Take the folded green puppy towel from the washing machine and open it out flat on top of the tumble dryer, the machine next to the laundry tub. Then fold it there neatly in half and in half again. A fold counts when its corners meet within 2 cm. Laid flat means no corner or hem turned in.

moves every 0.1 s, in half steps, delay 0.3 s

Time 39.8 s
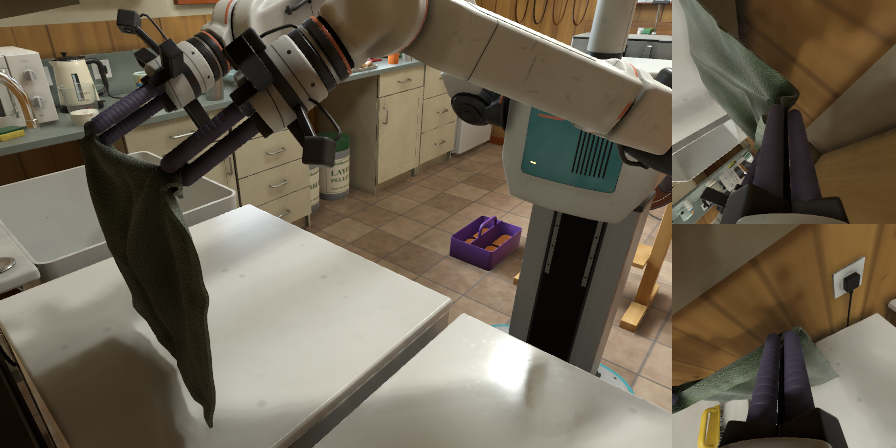C528 R425541386431541440428468562009e542488487 L460541351419555479482443420009e603539383

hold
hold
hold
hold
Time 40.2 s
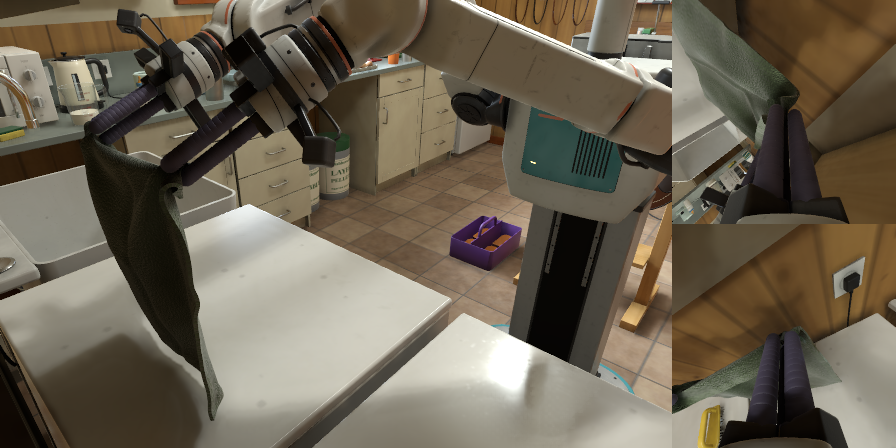C528 R425541386431541440428468562009e542488487 L460541351419555479482443420009e603539383

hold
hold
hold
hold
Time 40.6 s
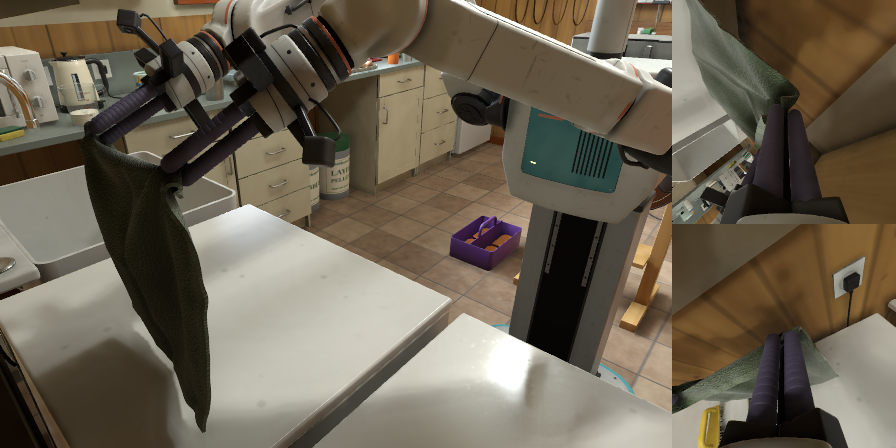C528 R425541386431541440428468562009e542488487 L460541351419555479482443420009e603539383

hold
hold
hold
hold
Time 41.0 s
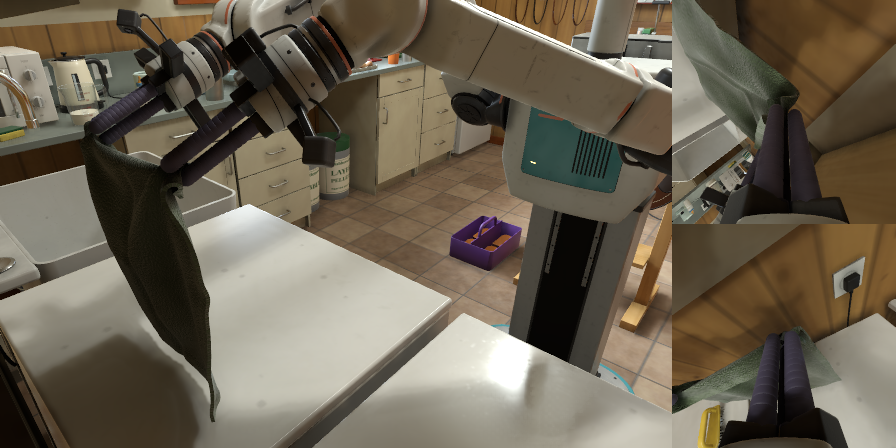C528 R425541386431541440428468562009e542488487 L460541351419555479482443420009e603539383

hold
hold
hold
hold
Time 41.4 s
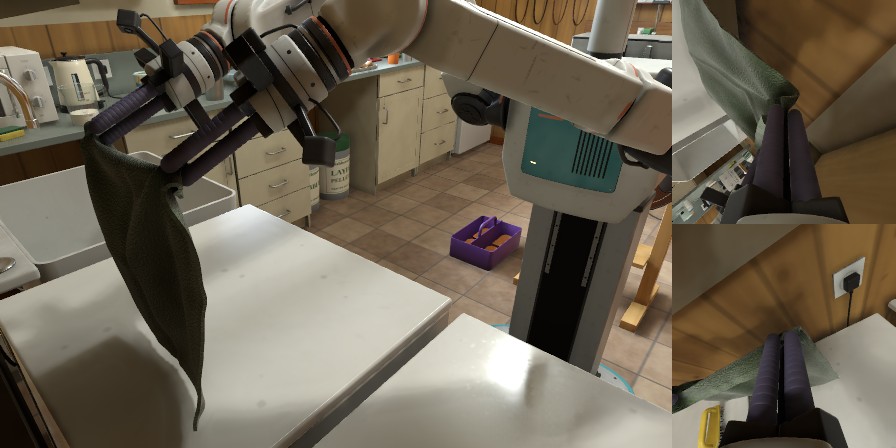C528 R425541386431541440428468562009e542488487 L460541351419555479482443420009e603539383

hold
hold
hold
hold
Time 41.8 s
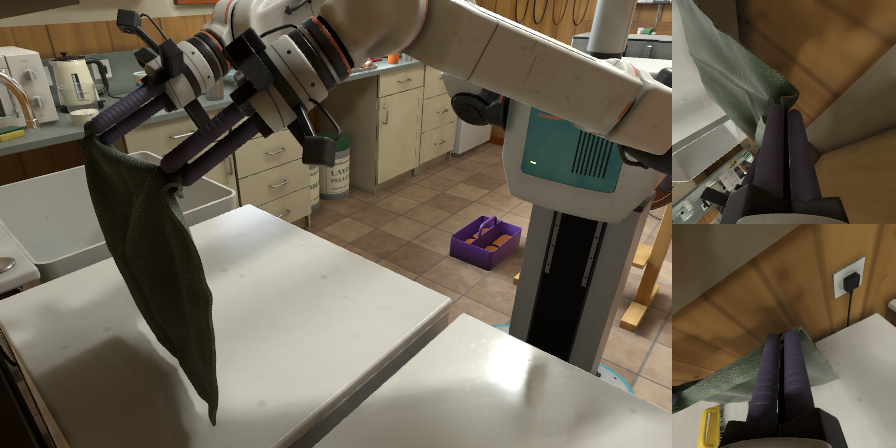C528 R425541386431541440428468562009e542488487 L460541351419555479482443420009e603539383

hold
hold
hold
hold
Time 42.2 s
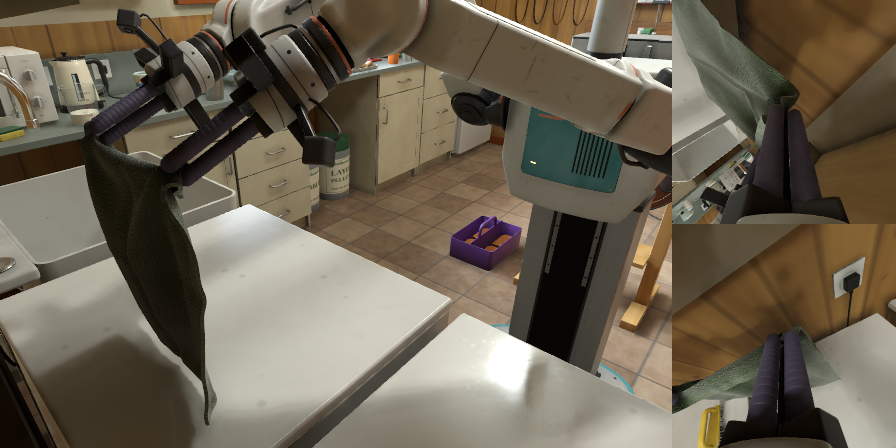C528 R425541386431541440428468562009e542488487 L460541351419555479482443420009e603539383

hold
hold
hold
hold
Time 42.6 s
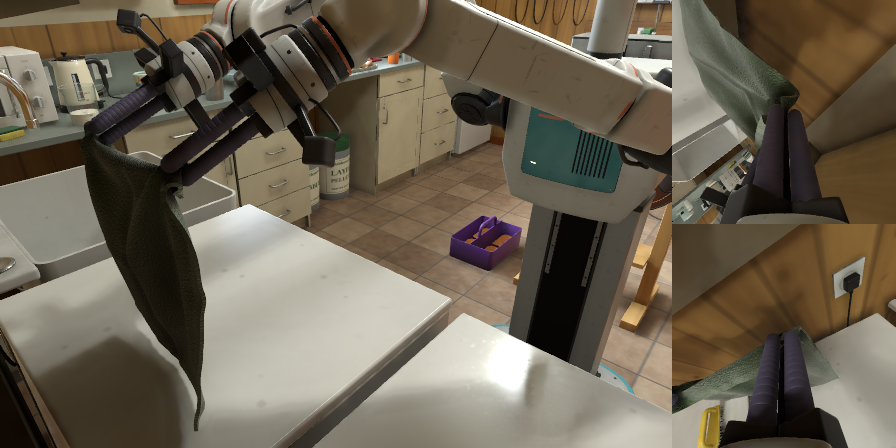C528 R425541386431541440428468562009e542488487 L460541351419555479482443420009e603539383

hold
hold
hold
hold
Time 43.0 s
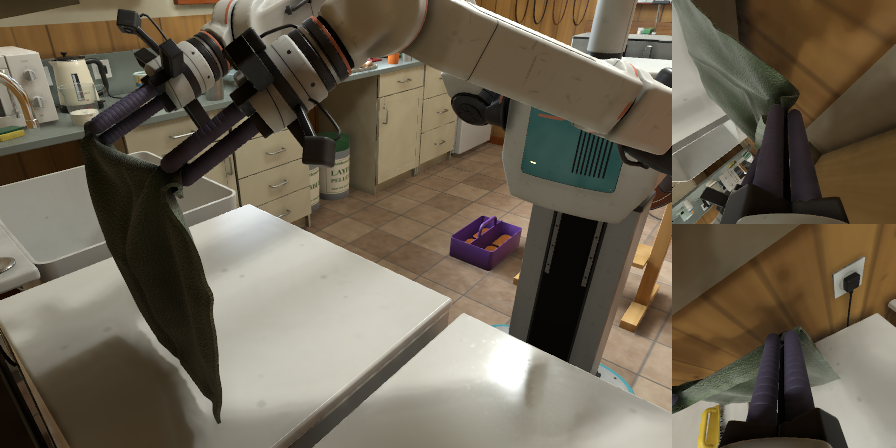C528 R425541386431541440428468562009e542488487 L460541351419555479482443420009e603539383

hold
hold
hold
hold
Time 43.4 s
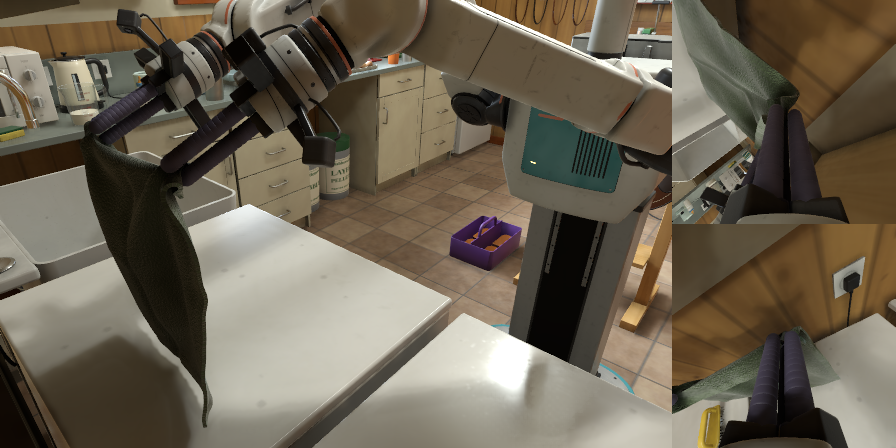C528 R425541386431541440428468562009e542488487 L460541351419555479482443420009e603539383

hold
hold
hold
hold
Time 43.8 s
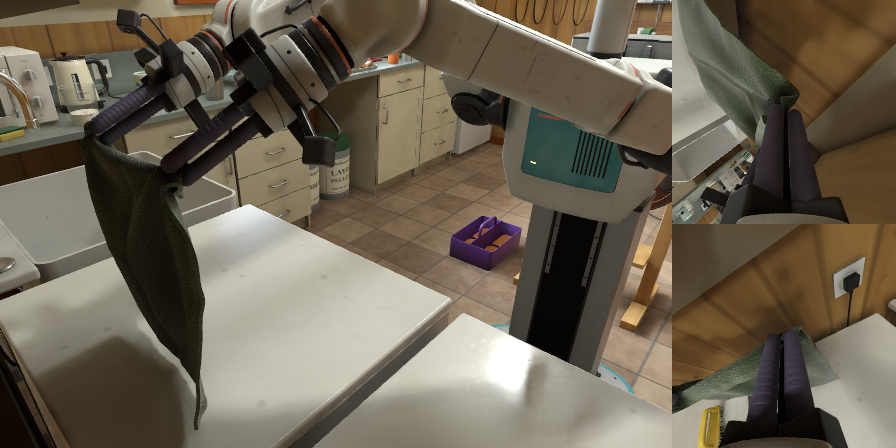C528 R425541386431541440428468562009e542488487 L460541351419555479482443420009e603539383

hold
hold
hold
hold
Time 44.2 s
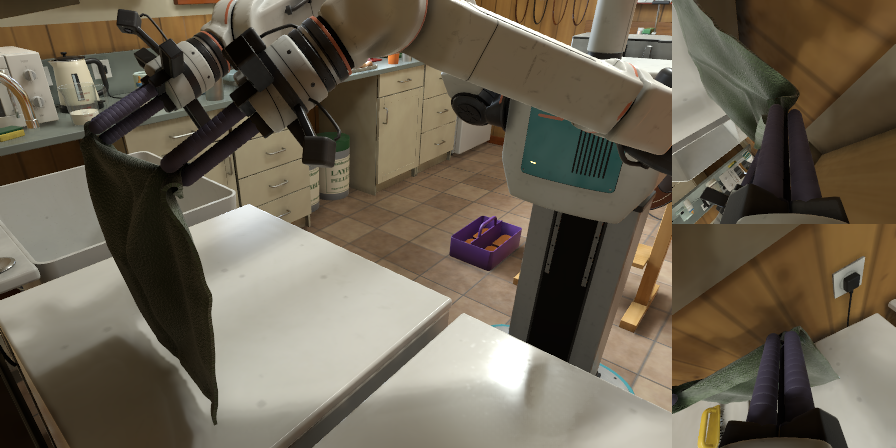C528 R425541386431541440428468562009e542488487 L460541351419555479482443420009e603539383

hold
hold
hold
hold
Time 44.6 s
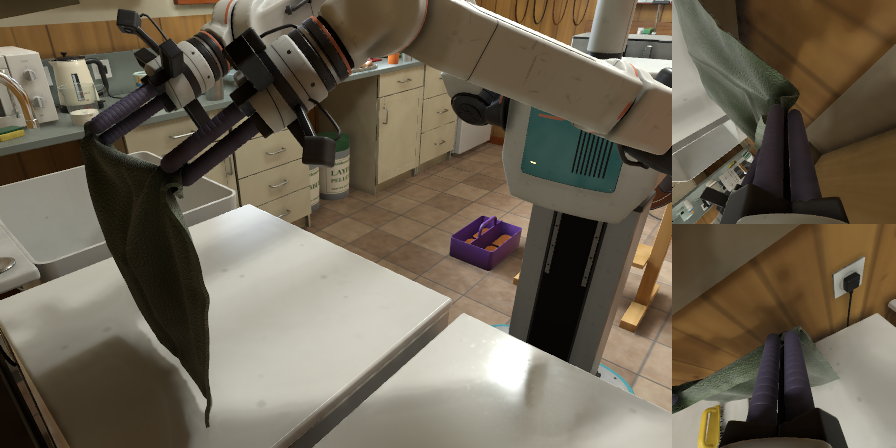C528 R425541386431541440428468562009e542488487 L460541351419555479482443420009e603539383

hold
R505502502504500495500 L509500504501500498500
R508506506511500490500 L510506507502500496500
R513510510517500481500 L513512510503500493500
R516514514522500475500 L518516515503502488500
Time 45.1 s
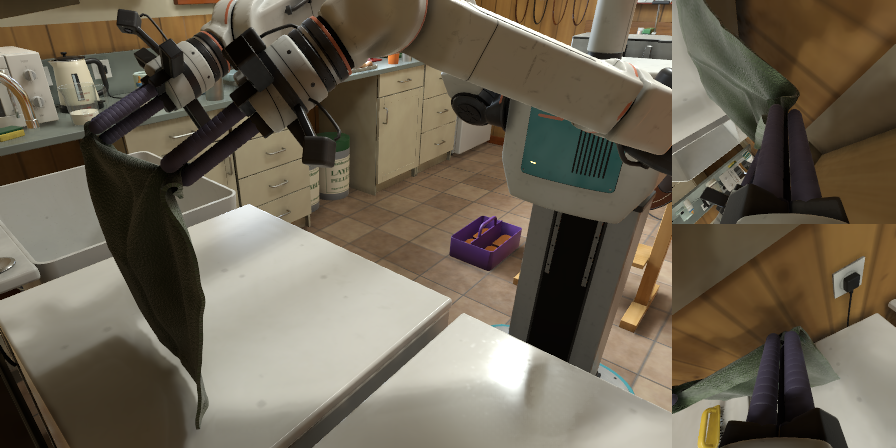C528 R425541386431541440428468562009e542488487 L460541351419555479482443420009e603539383

R517518516524500471500 L519518515504502486500
R519520517524500471500 L520520518507500485500
R520520520526500472500 L522520519507500485500
R525522522527500470500 L526520520506502483500
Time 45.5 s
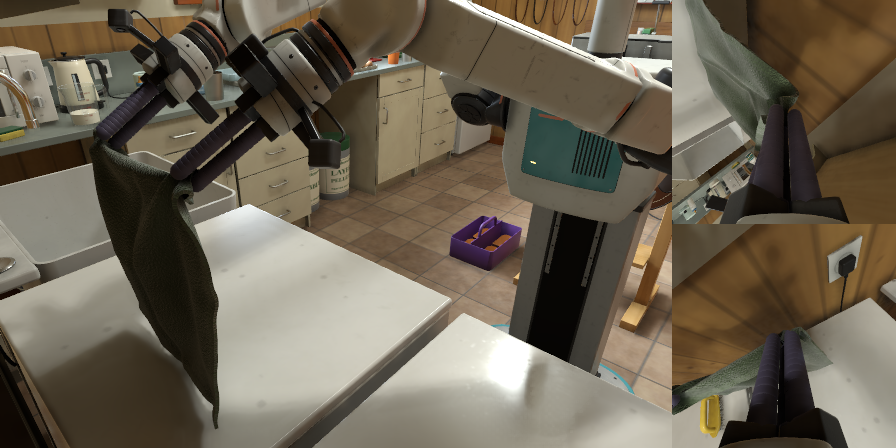C528 R427544388437557447424471558009e539489488 L462544353422560481478446419009e603539383

R529522524526500472500 L531522525506502481500
R531522529526500472500 L533522530506500481500e487504514
R534526533526500472500 L536526532507500479500
R536530536524500471500 L537530534508502477500
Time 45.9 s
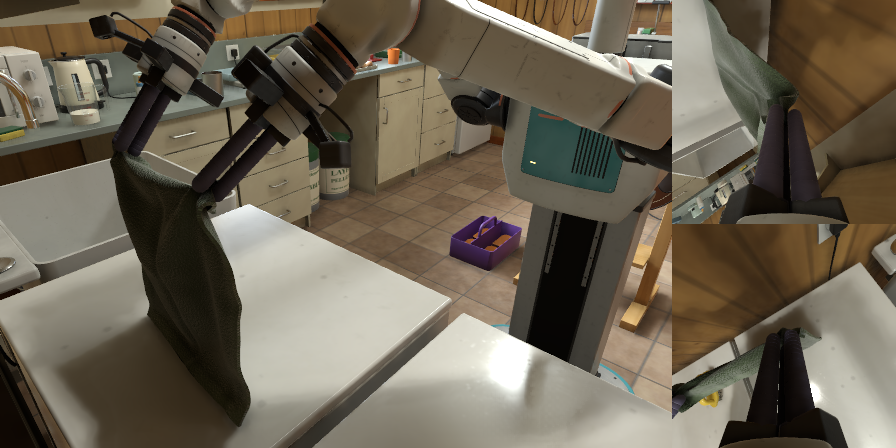C528 R431549393455580461418479553009e532496485 L467549358431571485470453417009e603538385

R541538540525500469500 L541536540510502474500
R545546547526500472500 L547546547510500469500
R550556549522500475500 L549554551509500465500
R555564553520500476500 L555560553508502462500e472514533
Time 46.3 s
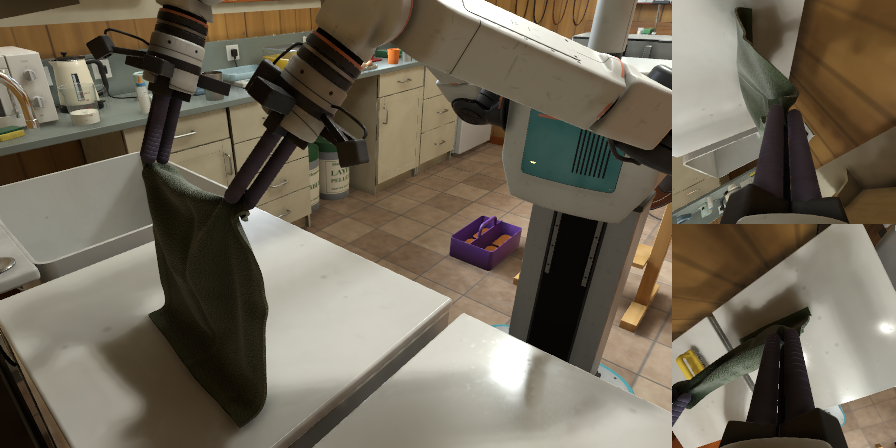C528 R437555399471593475414487550009e528502482 L473555364441580489464461415009e602539385

R558568557518500480500 L559568555508500462500e478526525
R558572557515500482500 L560574558508500464500e483528514
R555570553509500489500 L557572554507500470500e494532499
R552566550507500494500 L554570551504500476500e500534491
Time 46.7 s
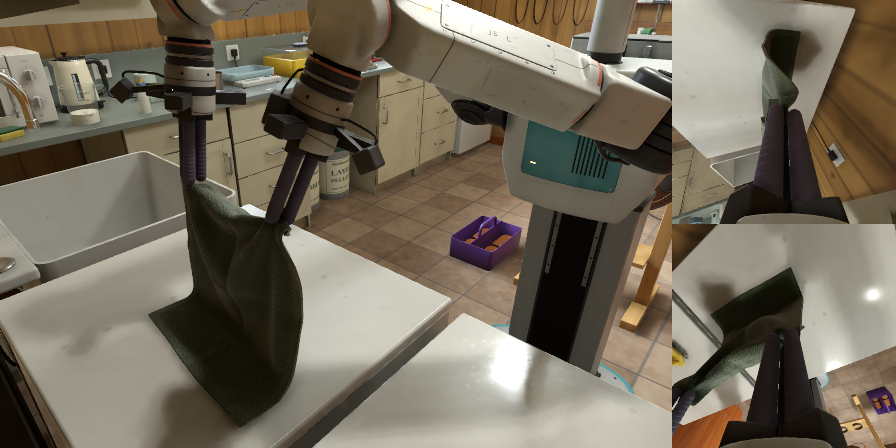C528 R447567409490599491413496549009e526504483 L483567375463593494456477413009e599540388

R553568552 L554570551503500479500e504536486
R555572553 L555574553505500480500e507536484
R554570555 L555574553504500482500e510536483
R552566554 L555570553502500486500e516536479
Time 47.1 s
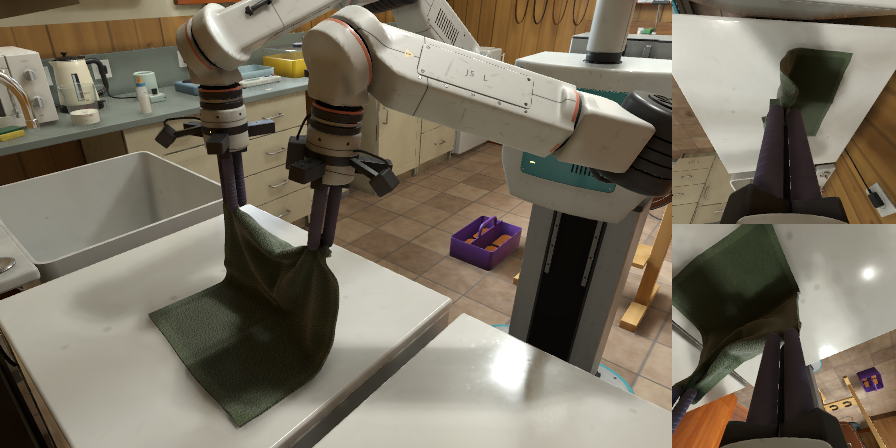C528 R459584421499600499412500548009e528497489 L495583387485599498453491412009e599547386

R551562552 L555564553502500490500e517536477
R549556551 L554558551e520532474
R536538536 L538540537e515528482
R516510514 L516514514501500498500
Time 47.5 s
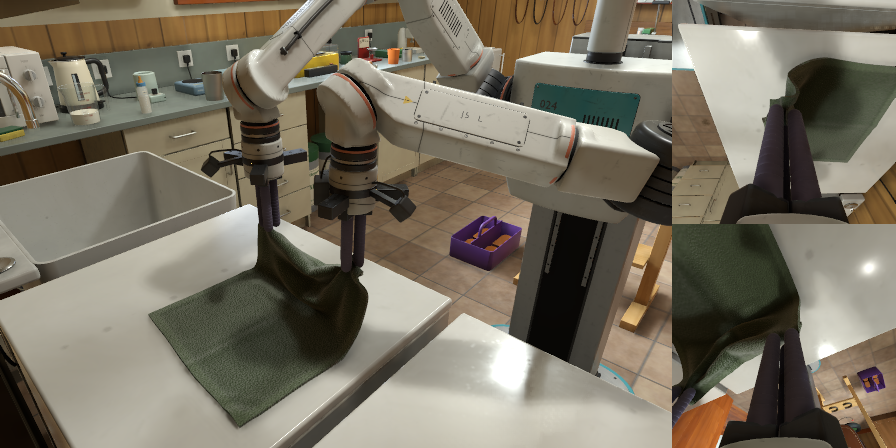C528 R470600433500600500412500548009e532491496 L506600398497600499452498412009e603555380

L504502502
R500498500
hold
hold
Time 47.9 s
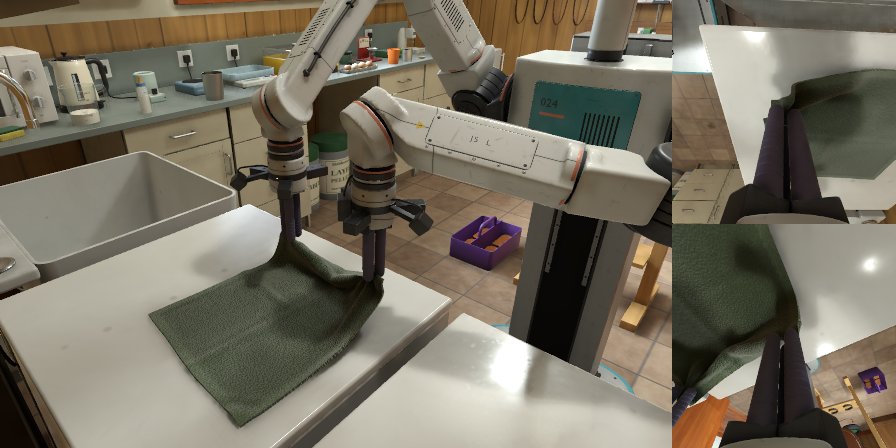C528 R478609441500600500412500548009e533488499 L514609406500600500452500412009e606560376

hold
R504494502 L503496499
hold
hold
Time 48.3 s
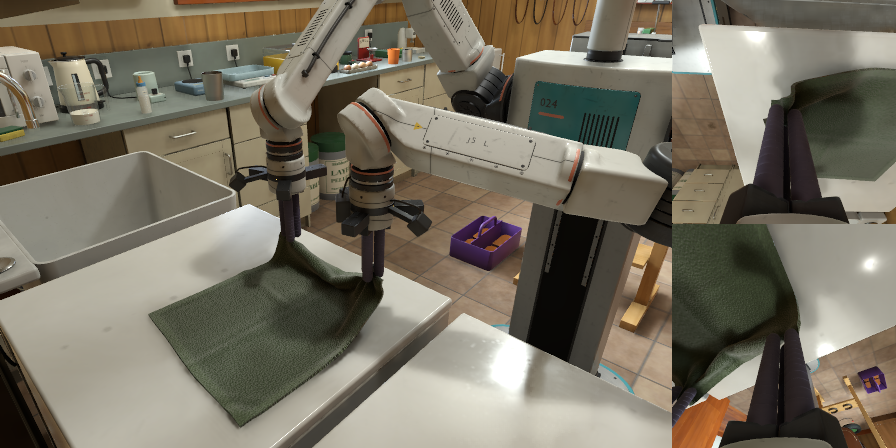C528 R477609441500600500413500548009e533488499 L514609406500600500452500412009e606559376

hold
R521522521 L521522521
R538546537 L538546537
R530550527 L529552528e510540492
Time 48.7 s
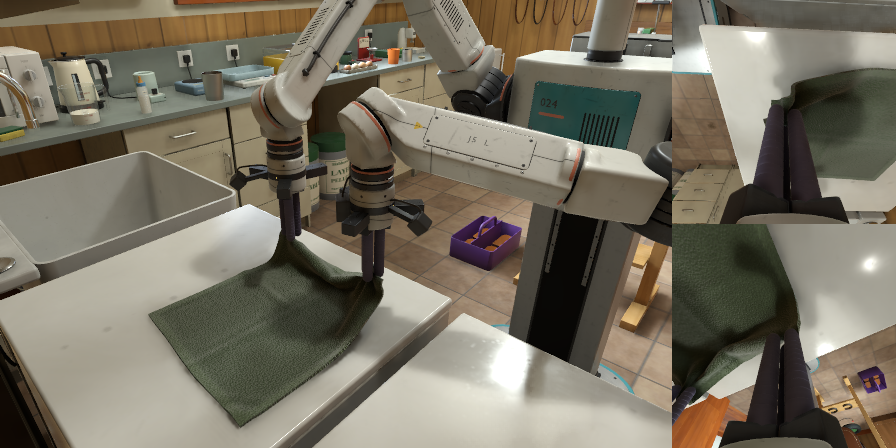C528 R477609441500600500413500548009e533488500 L513609406500600500452500412009e606559376

R512544508 L510546511
R502536496 L500536500
R500522496 L497520497
R503506497 L501506498
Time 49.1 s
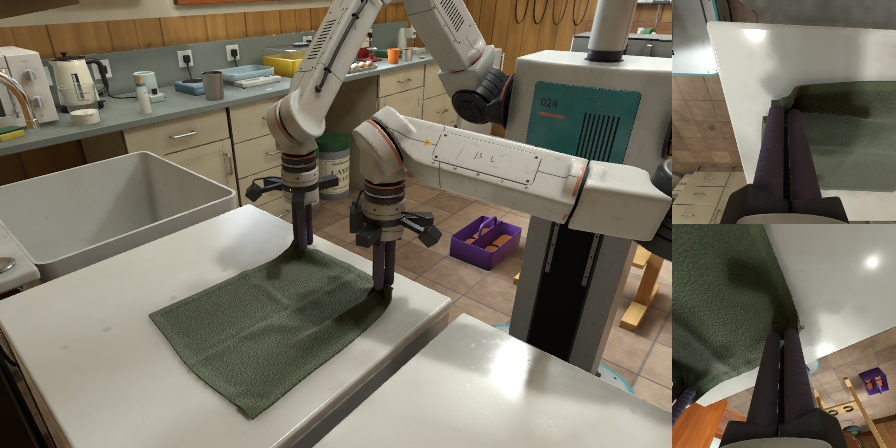C528 R483619446500600500413500548009e532489499 L519619411500600500452500412009e609566374

R504500500500500500511 L504500500500500500511
R505498504 L506500501
R502498510500500500529 L511500500500500500526
R502498516 L518498499
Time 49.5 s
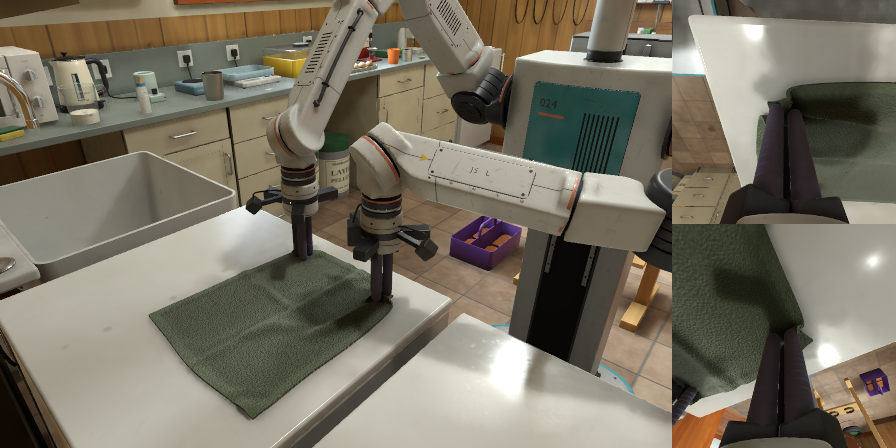C528 R482622445500600500413500548009e531490498 L518622411500600500452500412009e609567374

R504498521500500500514 L523498502500500500516
R505498524 L527498503
R502498525499500502509e495504520 L528498502500500500509e516510485
R503498523e496504518 L525498503
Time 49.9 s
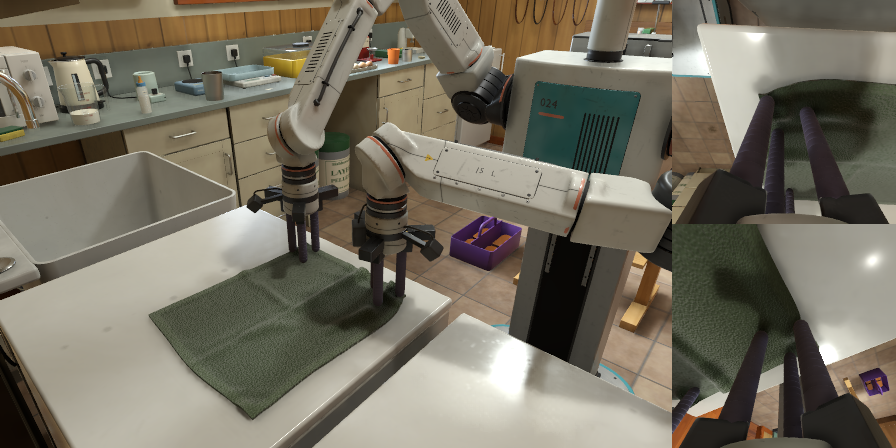C528 R482623448500600500412500548043e531490499 L520623411500600500452500412043e610567373

R504498521500500500500e498502510 L523498504
R509496524 L524498506
R514498522 L526498512
R509498513 L518498508
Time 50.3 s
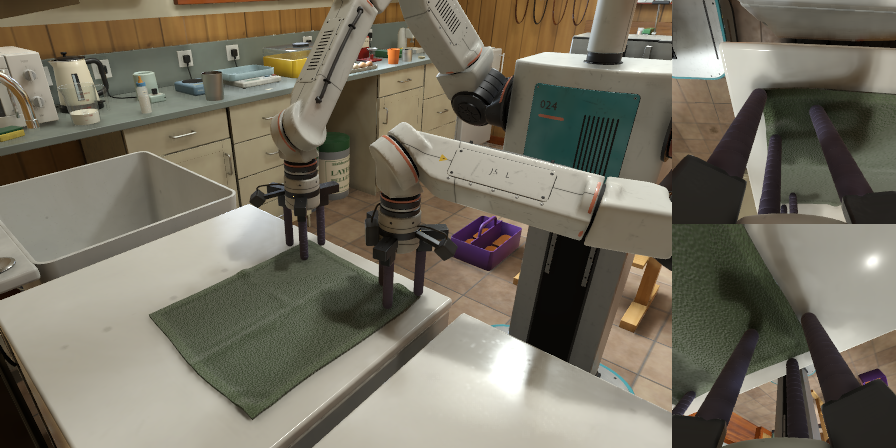C528 R483623453500600499412500548060e531489504 L526622411500600500452500412060e614568370

R505490504500500500503 L507490503500500500503
R502454501 L500454500e497476501
R502416501500500500510 L500416500500500500512e495452502
R504398502e514482513 L504398502e496438505
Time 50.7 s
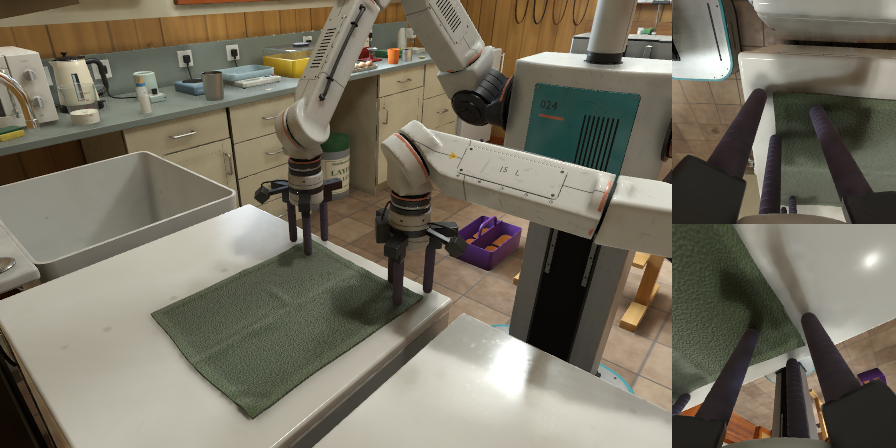C528 R484622457500600500412500548060e532488506 L529622413500600500452500412060e616567367

R504404500e532478526 L504404502e495438506
R504444500 L502444501
hold
R499498497
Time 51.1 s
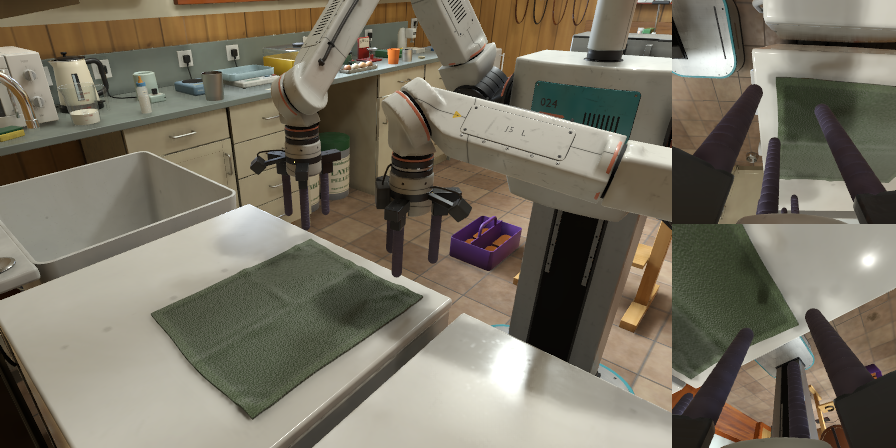C528 R484605457500600499413500548072e538481512 L529604413500600500452500412072e615557368

hold
L504498500
hold
R505498502
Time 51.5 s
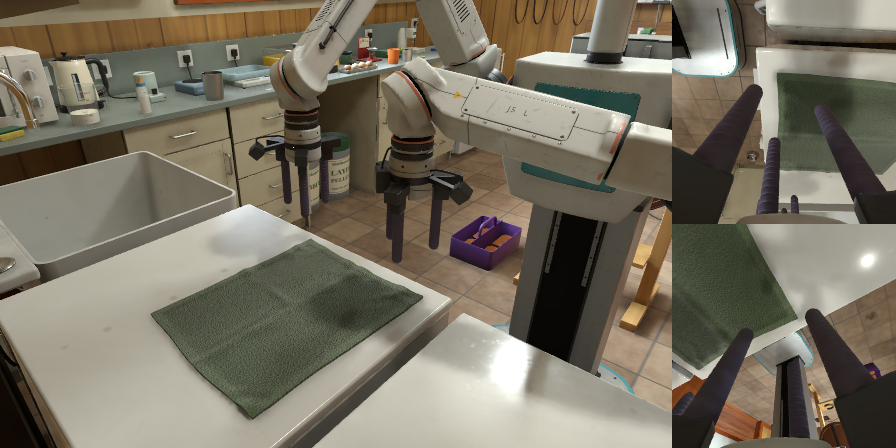C528 R484600456500600499412500548072e542480514 L529600413500600500452500412072e615552369

L504498500
hold
hold
hold
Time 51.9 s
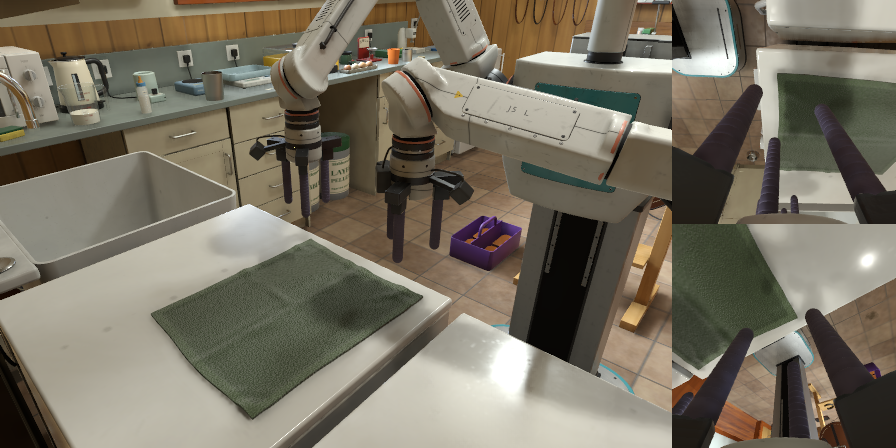C528 R484600457500600499412500548072e542480514 L529600413500600500452500412072e615552368

R502516495500500500495 L499516497500500500494
R503538488500502500485 L494540495500502500485
R502564481e486510478 L487566490e492556503
R503578479500502500500e463534450 L485580489e494570504
R502570486e465532456 L492570494499502502500e497558503
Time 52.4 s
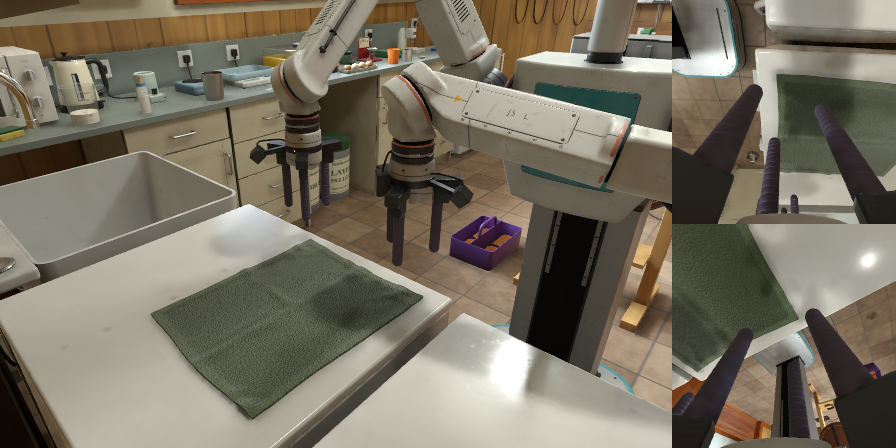C528 R484603456500600499413500549072e541480514 L529603413501600500452500412072e615552368

R502550495e474524471 L498550499e501538503
R506530501499500502500e483516484 L504530502e502526501
R506518501499500502486 L504518502500500500485
R506508496 L498508504
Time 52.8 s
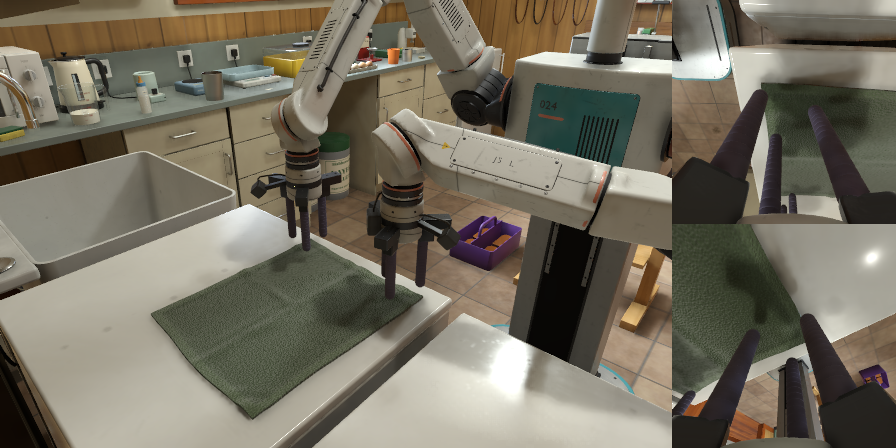C528 R484619452501600500413501550057e534486505 L526619411501600500450500413057e614564369

R509500491500500500490 L492502507502500501486
R510498487500500500490 L490498508
R510498487500500500490 L490500508500500500490
R512498488500500500490 L490500508499500502490
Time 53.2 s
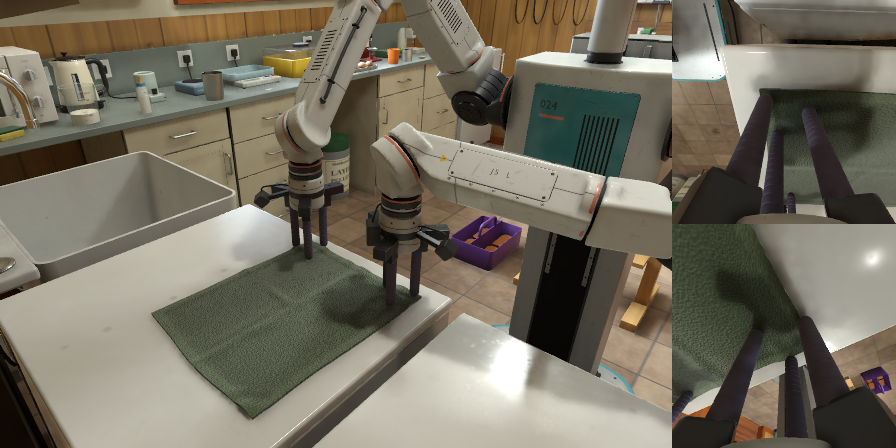C528 R485623452500600500413500550043e532488502 L525623412500600500450500413037e614568369

R511500490500500500490 L491498509499500502492
R508498493500500500490 L496498505
R503498497500500500490
R503500499500500500490
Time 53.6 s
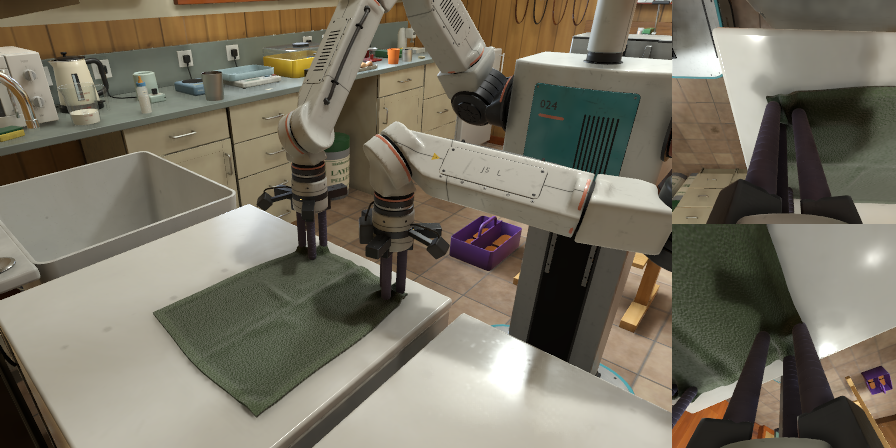C528 R487623449500600500413500550033e533488501 L522623413500600500450500413014e611567371

R502498501500500500490 L502498501500500500494
R502498501499500502490 L502498501500500500494
R502500501499500502490 L502500501500500500495
R502498501500500500490 L504500500500500500495
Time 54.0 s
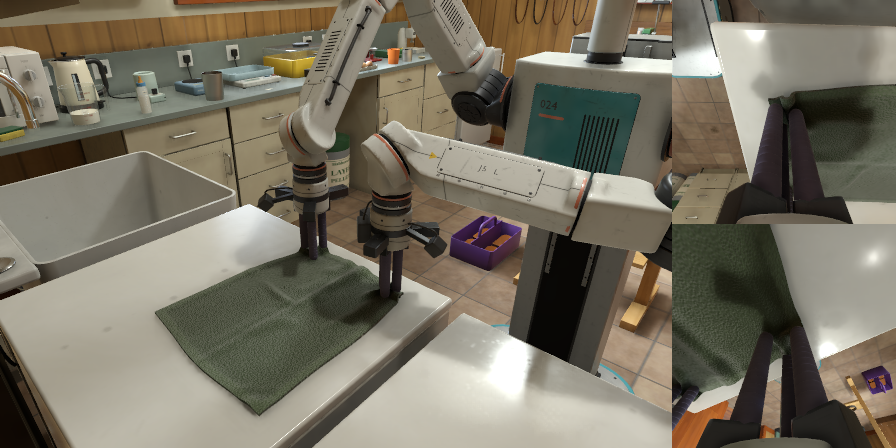C528 R487623448500600500413500550026e534488500 L522623414500600500450500413009e611567372

R502498501500500500492 L504498500500500500495
R502500501500500500492 L502498501
R504498500500500500495
R504498500500500500495
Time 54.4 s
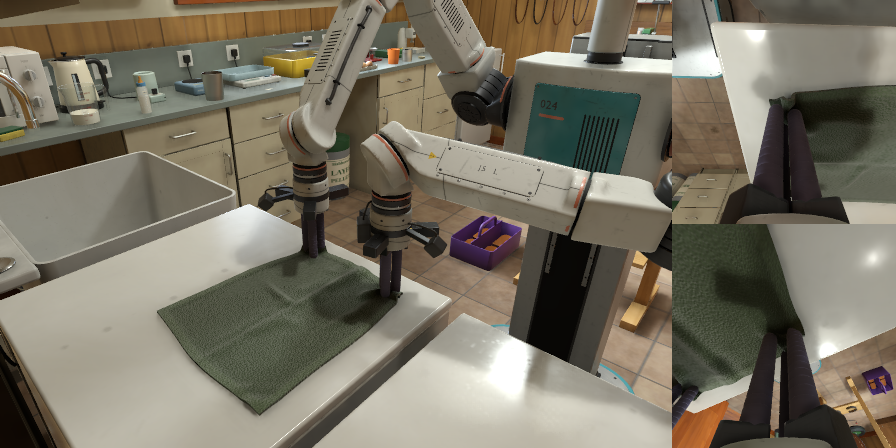C528 R487623448500600500413500550015e534488500 L522623414500600500450500413009e610567372

R502496501500500500495 L503496499e499510502
R500480500 L503480499e497500503
R498458499 L500458500e494480504
R498426499 L498426499e491454505
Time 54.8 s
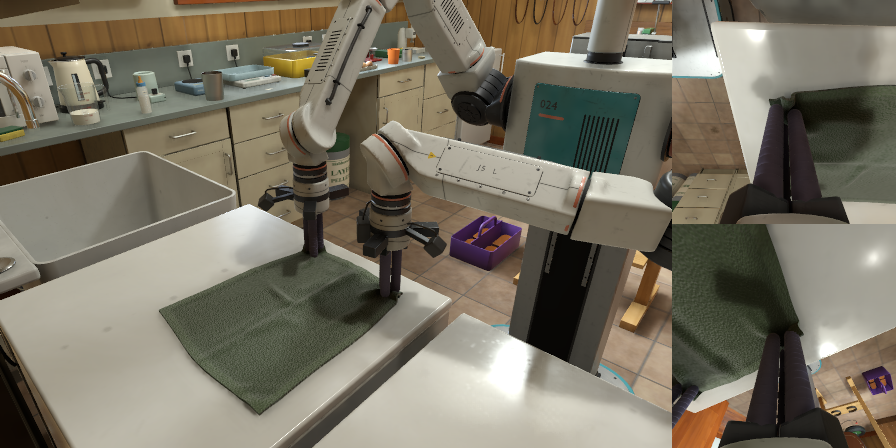C528 R487623448500600500413500550009e534488500 L522623414500600500450500413009e610567372

R498400499500498500500e511490514 L498400499500498500500e493436506
R496388498 L500388500e493430510
R498388499 L500390500e493430515
R503390503 L503390503e500428515
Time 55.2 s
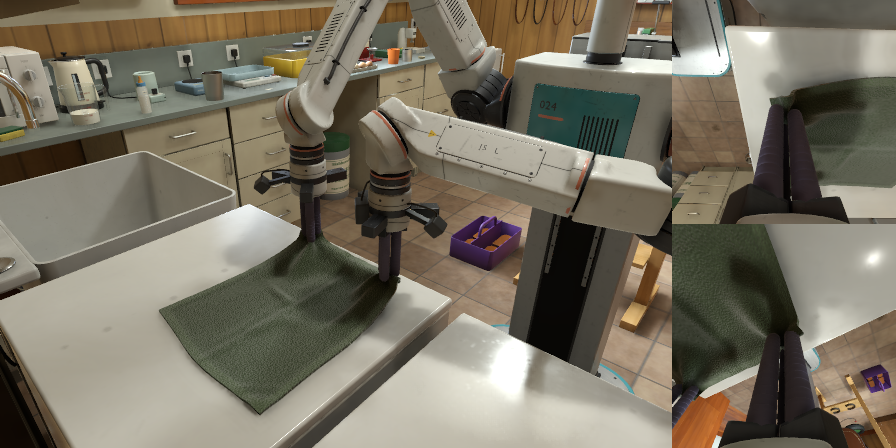C528 R486611448500600499413500550009e537485504 L521611413500600500451500413009e610562373

R507390508 L509390509500498500500e501428518
R513392515502498501500 L516392514e502428521
R519398517 L520398518e507436519
R516432514 L516430514e504456515
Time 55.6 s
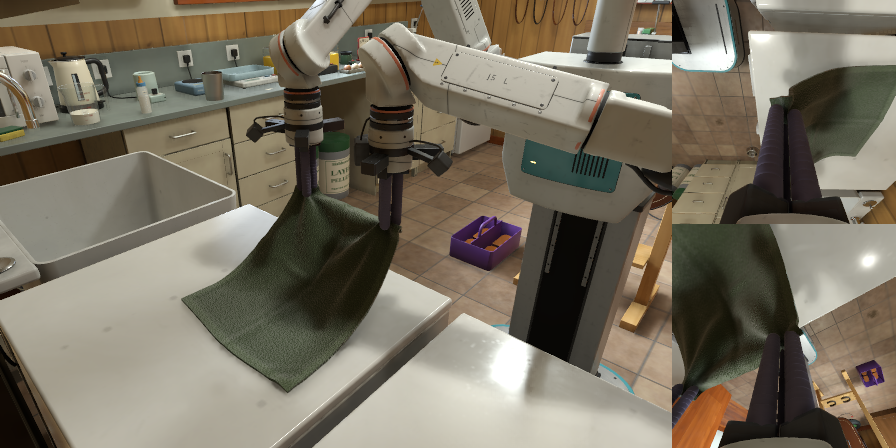C528 R486586448500600499413500549009e545478512 L521586414500600500451500413009e609545375

R510468507501500498500 L509468509
R504486502 L504486502
R504486502 L504486502
R506482505e497500507 L507482503
